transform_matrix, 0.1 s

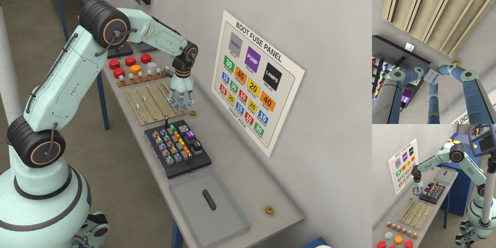R 508 149 977, 1 0 -100, 100 -1 1, 26, tips 0 -20 145, 18 10 146, -20 11 145. Base. Camera 61 -675 1753, 37 63 -69, 89 -44 7
matrix: 0.010 1.000 0.011 0.508 1.000 -0.010 0.005 0.149 0.005 0.010 -1.000 0.977; gripper: 0.026; thumb: 0.000 -0.020 0.145; index: 0.018 0.010 0.146; middle: -0.020 0.011 0.145
base: 0.000 0.000 0.000

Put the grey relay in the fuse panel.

matrix: 0.009 1.000 0.008 0.495 1.000 -0.009 0.000 0.104 0.000 0.008 -1.000 0.976; gripper: 0.011; thumb: 0.000 -0.002 0.136; index: -0.007 -0.004 0.129; middle: 0.006 -0.003 0.130
